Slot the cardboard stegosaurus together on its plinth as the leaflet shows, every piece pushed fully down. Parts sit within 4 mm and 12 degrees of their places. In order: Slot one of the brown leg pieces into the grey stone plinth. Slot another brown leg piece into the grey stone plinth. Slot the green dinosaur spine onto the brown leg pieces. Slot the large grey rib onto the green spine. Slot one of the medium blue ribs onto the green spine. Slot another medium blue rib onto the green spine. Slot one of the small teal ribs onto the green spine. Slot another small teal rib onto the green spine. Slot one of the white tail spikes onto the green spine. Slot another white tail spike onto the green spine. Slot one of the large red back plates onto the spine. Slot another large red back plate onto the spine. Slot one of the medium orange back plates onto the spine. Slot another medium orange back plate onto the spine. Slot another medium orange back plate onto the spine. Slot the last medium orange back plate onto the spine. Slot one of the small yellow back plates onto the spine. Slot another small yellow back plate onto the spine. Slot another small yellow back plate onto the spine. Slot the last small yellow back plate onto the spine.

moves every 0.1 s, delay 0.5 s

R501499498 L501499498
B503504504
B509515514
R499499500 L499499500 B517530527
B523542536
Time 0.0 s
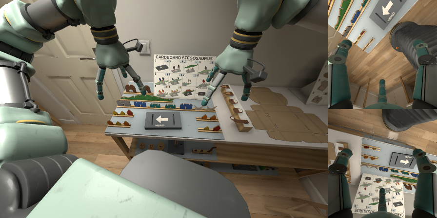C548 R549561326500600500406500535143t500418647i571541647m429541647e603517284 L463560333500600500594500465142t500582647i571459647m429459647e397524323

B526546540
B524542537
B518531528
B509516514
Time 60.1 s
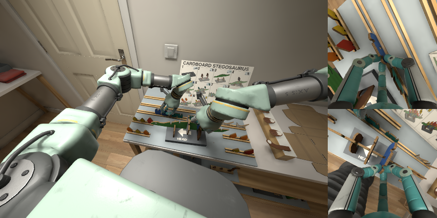C548 R541601319501593538599504486002t500490646i506506644m495506643e604521284 L503630362467594507520500598009t500513647i510494647m490493647e455560344

R500514499 Lm527517476
R500514498 Lt500476484
R500513499
R500509498
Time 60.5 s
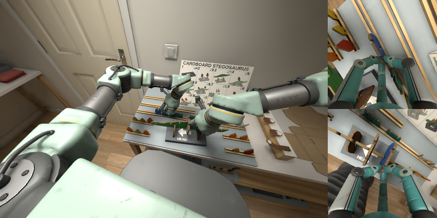C548 R541606319501593537599504486002t500490646i506506644m495506643e604525286 L503630362467594507520500598001t500511645i505495644m494495644e455560344

hold
R500500499i478485482
Rm521485482
hold
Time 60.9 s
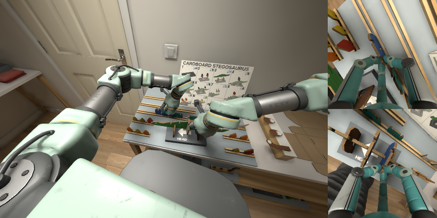C548 R541612319501593538599504486002t500490646i506506644m495506643e604529287 L503630362467594507520500598001t500511645i505495644m495495644e455560344

hold
hold
L500499499
hold
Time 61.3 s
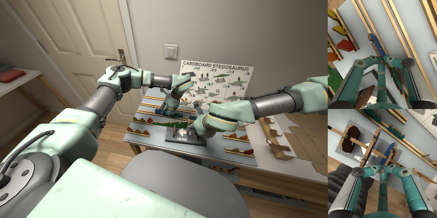C548 R541613319501593538599504486002t500490646i506506644m495506643e604531288 L503630362467594507520500598001t500511645i505495644m495495644e455560344

hold
Rt500512494i488492492m511492492
R499498499t500500501i499500500m501500500
Rt500498500i501501500m499501500
Rt500498500i502501500m498501500
Rt500497499i503501500m497501500
R500499499t500494499i506502500m494502500
Rt500493500i507502502m493502502
R500498498i507502502m493502502
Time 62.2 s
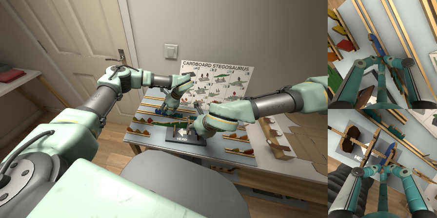C548 R541613319501593538599504486004t500488647i507507645m494507644e604531288 L503630362467594507520500598001t500511645i505495644m495495644e455561344

R500495495m494501502
R501489492
R501480492500501500500i502500500
R502473495499504500500
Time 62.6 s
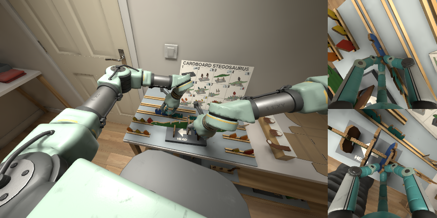C548 R541613319501593538599504486013t500484646i511508644m490508644e604530288 L503630362467594507520500598001t500511645i505495644m495495644e455561344

R506473501498510502500i501500500
R511477508497516503500 L500499499
R515485512496520504500
R516490513496522504500
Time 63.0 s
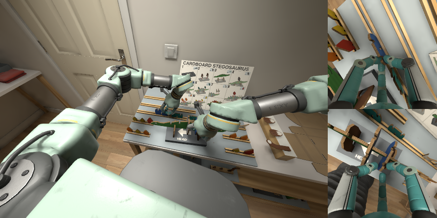C548 R541611318501593538599504486023t500480646i516510646m484510646e604530288 L503630362467594507520500598001t500511645i505495644m495495644e455560344

R516495512496523505500
R515497512496523505500
R515497512497523505500
R515498512496523504500 L500497498
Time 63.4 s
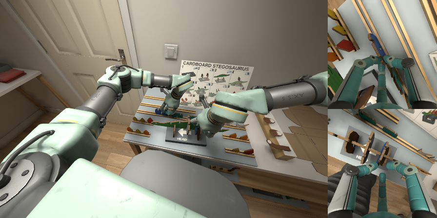C548 R544603319504594535596506474024t500480646i517510646m483510646e606524285 L503630362467594507520500598001t500511645i505495644m495495644e455560344

R515499512496523504500e502504500 L500489499
R515499512496523504500 L500479498500502500500
R515499512496523504500 L501467494500508500500
R515499512497523504500 L503461488501514500500
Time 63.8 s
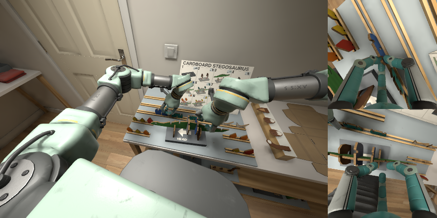C548 R549602323507596529586509450024t500480646i517510646m483510646e608525283 L503630362467594507520500598001t500511645i505495644m495495644e455561344

R515500512497523504500 L504462485501520500500
R515500512497522504500 L505468483501523500500
R515500512496522505500 L505475483501524501500
R515500512496522505500 L506478482501524501500
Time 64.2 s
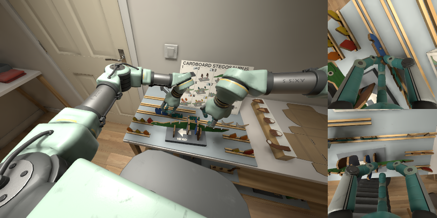C548 R554602328509597522569510428024t500480646i517510646m483510646e609527282 L503626362467594507521500598001t500511645i505495644m495495644e455559344

R516500512496523505500 L506480482501524501500
R516501512496523504500 L506481481500524500500
R515501512496523504500 L506481480500524500500
R515501512496523504500 L506482479500524500500
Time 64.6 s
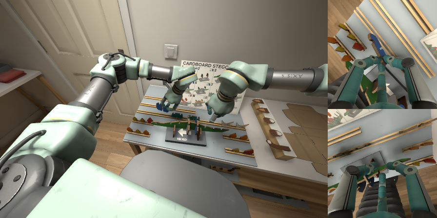C548 R560602332509598516546510412024t500480646i517510646m483510646e610529283 L505615358470594516543499590001t500511645i505495644m495495644e453549345

R515501512497523504500 L506482479501524500500
R516501513497522504500 L506484478501525501500
R518502514497520504500 L507484478501525501500
R518502514497517504500 L507485478500524501500
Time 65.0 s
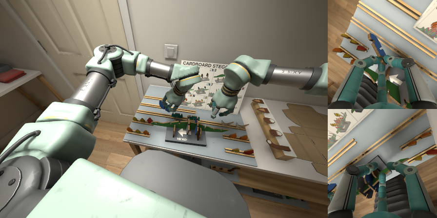C548 R565603336506599508521507402024t500480646i517510646m483510646e611531283 L507608352474593525566498575001t500511645i505495644m495495644e453543344

R518502514498512502500 L507485478500524500500e499494499
R515502512499508501500 L507486477500524500500e499494499
R510501507 L506487477501524500500
L507487476501524500500
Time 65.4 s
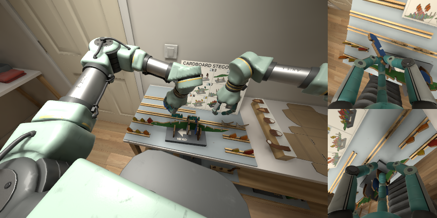C548 R570604341503600503494503400024t500480646i517510646m483510646e611534283 L509603345482593532585498553001t500511645i505495644m495495644e453537344

L507488475501524500500
L508489473501524500500
L509492471501521500500
L510496470500516500500
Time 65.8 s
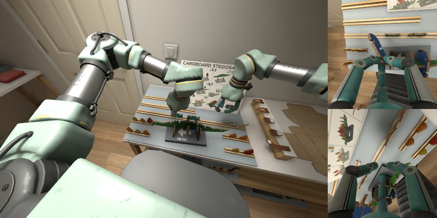C548 R576605345500600500480500402024t500480646i517510646m483510646e610536284 L512598338492593536596498527001t500511645i505495644m495495644e453534343

L508504476500510500500
L505510485
L502510493
hold
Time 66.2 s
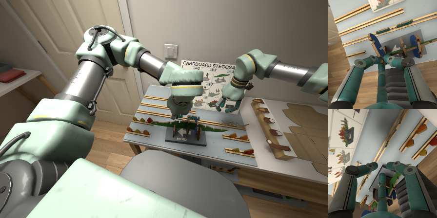C548 R577605346500600500479500402024t500480646i517510646m483510646e610536284 L515594330502592539600498498001t500511645i505495644m495495644e454530342

hold
hold
hold
L499501500499500500500
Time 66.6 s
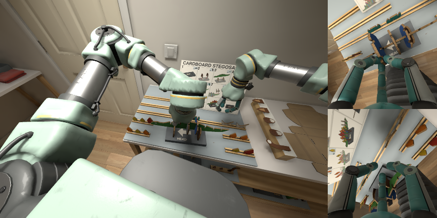C548 R577605346500600500479500402024t500480646i517510646m483510646e610536284 L518596323507592538599498487001t500511645i505495644m495495644e459529342

L498503501498501501500
L498505501
L498505500
L499506499
L499507498
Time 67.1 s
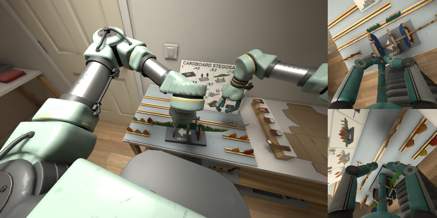C548 R577605346500600500479500402024t500480646i517510646m483510646e610536284 L518597323507592538599498487001t500511645i505495644m495495644e460531342

L500510498
L499512499
L500513499
L499514499
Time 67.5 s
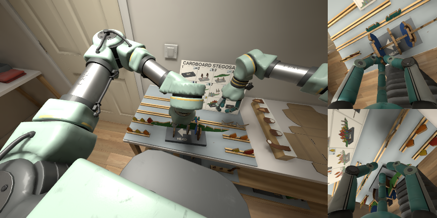C548 R577605346500600500479500402024t500480646i517510646m483510646e610536284 L518599323506593536599499486001t500511645i505495644m495495644e459532342

L499514499
L499514499
L500514499
L500514499
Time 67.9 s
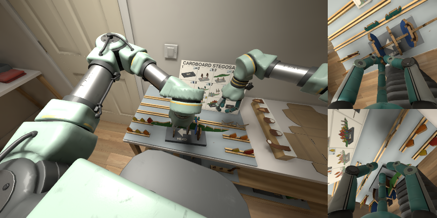C548 R577605346500600500479500402024t500480646i517510646m483510646e610536284 L518602323506593537599499486001t500511645i505495644m495495644e460534343

L499514499
L499513499
L499509499
hold
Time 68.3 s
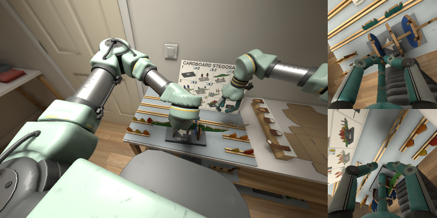C548 R577605346500600500479500402024t500480646i517510646m483510646e610536284 L518608323506593537599499486001t500511645i505495644m495495644e460538343

L500500499
hold
hold
Lt500487493i485510489m515510489
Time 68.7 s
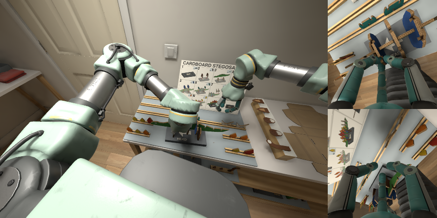C548 R577605346500600500479500402024t500480646i517510646m483510646e610536284 L517613323506593536599499486001t500511645i505495644m495495644e461541344

L499498500t500501500i499500500m501500500
Lt500502500i501499500m499499500
Lt500502500i502499500m498499500
L500499499t500503499i503499499m497499499
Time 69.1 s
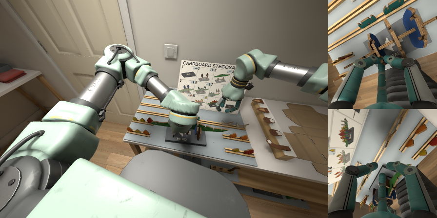C548 R577605346500600500479500402024t500480646i517510646m483510646e610536284 L518613323506593537599499486001t500511645i505495644m495495644e461542344

Lt500505500i507497500m494497500
Lt500507501i508497502m493497502
L499498498t500504501i508497502m493497502
L498494495m495498502
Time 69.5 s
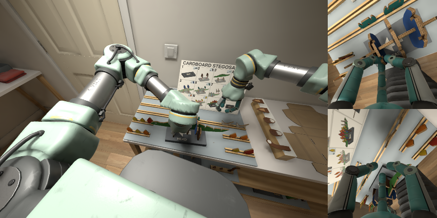C548 R577605346500600500479500402024t500480646i517510646m483510646e610536284 L518613323506593537599499486006t500514645i506494645m493494644e461542344

L496488493t500500501i503499501
L496478493500499500500m498500501
L495469497499496499500
L491464505498490498500
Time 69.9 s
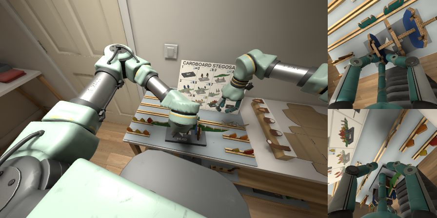C548 R577605346500600500479500402024t500480646i517510646m483510646e610536284 L518613323506593537599499486018t500519646i513491645m487491645e461542344

L487464513496484497500
L483471518495479497500
L482479520494477497500
L482486521495477497500
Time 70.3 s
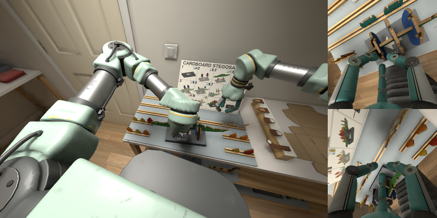C548 R577605346500600500479500402024t500480646i517510646m483510646e610536284 L517609321506593537599499486024t500520647i517490646m483490646e461540344

L482489522495477497500
L481492522495477497500e472509500
L481494522495477496500
L480497522495477496500
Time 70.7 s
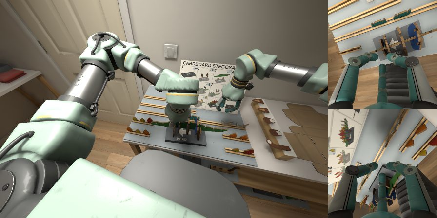C548 R577605346500600500479500402024t500480646i517510646m483510646e610536284 L513598326503594533600495505024t500520647i517490646m483490647e454534343

L480498522495477496500
L480499523495476497500
R498499499 L481500522495476497500
R491501501 L481501522495477497500
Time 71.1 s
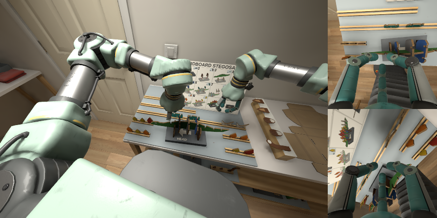C548 R577605346500600500479500402024t500480646i517510646m483510646e610536284 L507595333498596527595493532024t500520647i517490646m483490647e444534343

R480504503500500498500 L481502522495477496500
R463510507499500494500 L480502523495477496500
R448514510498500489500 L480503523494477496500
R438520512497500485500 L480504523494477497500
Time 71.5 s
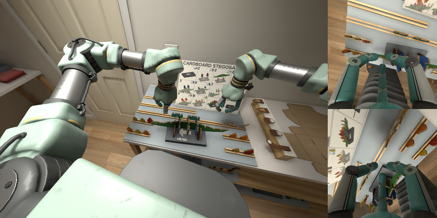C548 R577605346500600500479500402024t500480646i517510646m483510646e610536284 L500595341496598520582492557024t500520647i517490646m483490647e435538342

R434523512496500482500 L480504522495477497500
R436529512496500481500 L480505522495477497500
R442535510497500482500 L480505523495477496500
R459541507498500487500 L479506525496479497500
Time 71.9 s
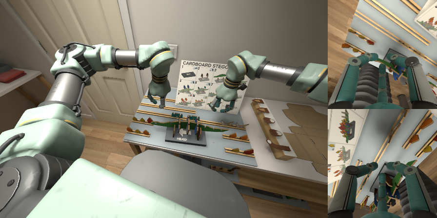C548 R569607348504600499479500402024t500480646i517510646m483510646e606537288 L493596349496599513563493577024t500520647i517490646m483490647e426541341

R476543503499500492500 L478507526497483497500
R491537500500500496500 L481507522498489499500
R498528499 L486505517499494499500
R500515498 L492503509
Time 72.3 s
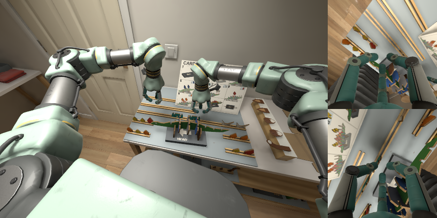C548 R549616352524597494479499402024t500480646i517510646m483510646e582539301 L487598356497600505540497592024t500520647i517490646m483490647e421545339

hold
L499499500
hold
hold
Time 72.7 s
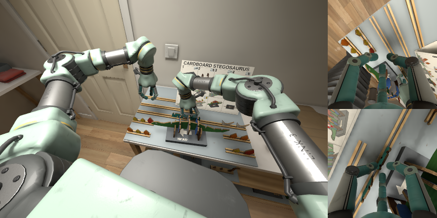C548 R541629353534594492479500402024t500480646i517510646m483510646e564549306 L480600365500600500522500598024t500520647i517490646m483490647e416548337

hold
hold
R502499498 L501498498
L502498498
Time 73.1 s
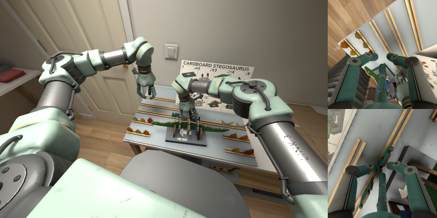C548 R540632354534594493479500402024t500480646i517510646m483510646e562552306 L478601367500600500521500598024t500520647i517490646m483490647e415548337

hold
R501498498
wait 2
Rt500505500i496498500m504498500
R501498499
hold
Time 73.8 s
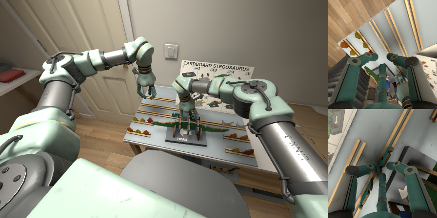C548 R541632353534594493479500402024t500480646i517510646m483510646e563552306 L479601367500600500521500598024t500520647i517490646m483490647e415548337

Rt500505500i496498500m504498500
Rt500505500i496498500m504498500
Ri496498500m504498500
Rt500501499i499499499m501499499
Rt500510494i487492492m512492492
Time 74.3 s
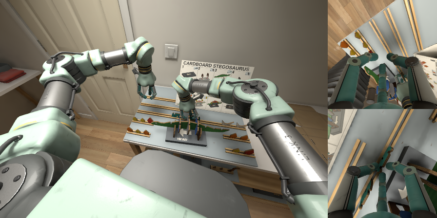C548 R541632353534594493479500402019t500483646i515509646m485509646e563552306 L479601367500600500521500598024t500520647i517490646m483490647e415548337

Rt500520488i477486482m523486482
Rt500525483i472483476m528483476
R501497498t500525484i475483477m526483477
R500494498500499500500t500525483
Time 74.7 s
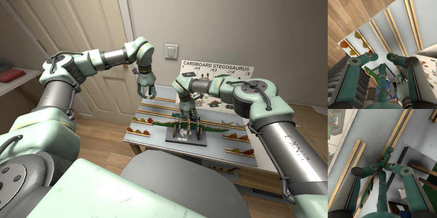C548 R541632354534594493479500402010t500487647i511507647m489507647e563552306 L479601367500600500521500598024t500520647i517490646m483490647e415548337

R500485498m526483477
R500477498500497500500
R501467497500492500500
R501462496500485500500t500524484
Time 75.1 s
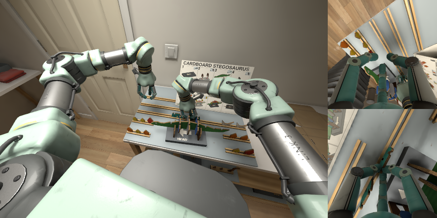C548 R541632354534594493479500402002t500489645i505505643m494505643e563552306 L479601367500600500521500598024t500520647i517490646m483490647e415548337

R502462495500480500500t500522486i478485481m524484480
R502467494500477500500t500517490i484488487m518488486
R503472493500476500500
R503475491500476500500
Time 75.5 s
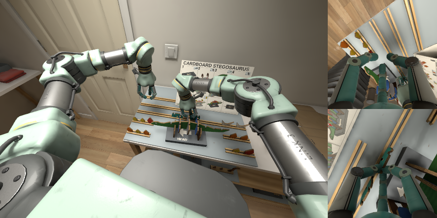C548 R541629354534594493480500402001t500490645i504505643m494506643e563549306 L479601367500600500521500598024t500520647i517490646m483490647e415548337

R504475490500476500500
R504476488500476501500
R505477486499476500500
R506479484499476500500
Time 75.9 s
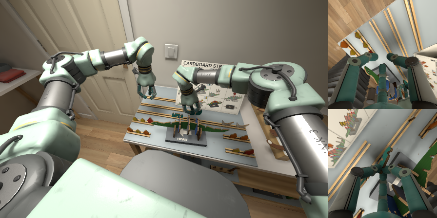C548 R541617353535594500500500400001t500489645i504505643m494506644e568539305 L479601367500600500521500598024t500520647i517490646m483490647e415548337

R507480482500476500500
R507482481500476501500
R507484480500476500500
R508485479500476500500t500519489i482487486m519487485
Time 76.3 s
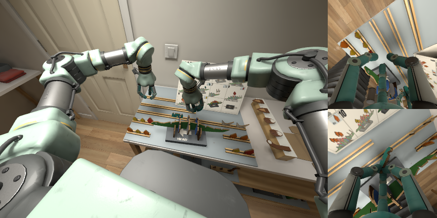C548 R542609351533594510528501404001t500489645i505505643m494506644e574530302 L479601367500600500521500598024t500520647i517490646m483490647e415548337

R508487478500476500500
R509488477500477500500
R509491476499477500500t500520488i481487484m521486483
R509492476500476500500
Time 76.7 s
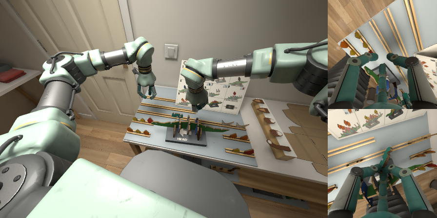C548 R544602346529594519554500416001t500489645i505505643m494506644e582523297 L479601367500600500521500598024t500520647i517490646m483490647e415548337

R510494475500476500500
R510495475500476500500t500521487i479486482m522485482
R510497474499476500500
R510499473499477500500t500522486i478485481m523484480
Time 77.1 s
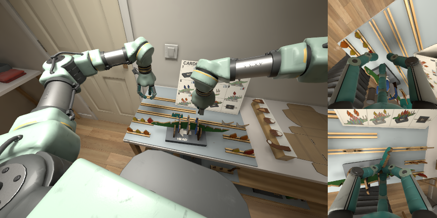C548 R546598339523594526576500434001t500489645i505505643m494506644e591518292 L479601367500600500521500598024t500520647i517490646m483490647e415548337

R511505470499479500500t500524485i477484479m525484478
R511511471500483500500
R508516478500489501500t500519489i482488486m519487485
R505518487t500517490i484488487m518487486
